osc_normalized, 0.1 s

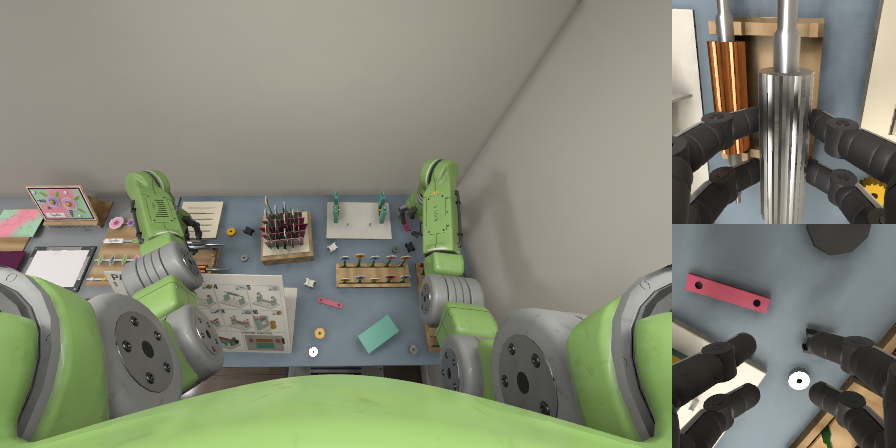R 518 -250 100, 0 0 -100, -83 -56 0, 32, tips 18 -24 147, 18 24 146, -18 24 146, -18 -24 146. L 451 461 86, -19 -1 -98, 98 1 -19, 23, tips 18 19 146, 18 -20 146, -18 -19 146, -18 20 146. Base. Head 0 62. Camera 99 2 893, 47 0 -88, 0 -100 0

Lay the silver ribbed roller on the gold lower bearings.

[0.000, 0.000, 0.000, 0.000, 0.000, 0.000, 0.48, 0.000, 0.000, 0.000, 0.000, 0.000, 0.000, 0.000, 0.000, 0.000, 0.000, 0.000, 0.000, 0.007, -0.107, 0.137, -0.018, -0.022, 0.000, 0.87, 0.000, 0.000, 0.000, 0.000, 0.000, 0.000, 0.000, 0.000, 0.000, 0.000, 0.000, 0.000, 0.000, 0.000, 0.000, 0.000, 0.000]
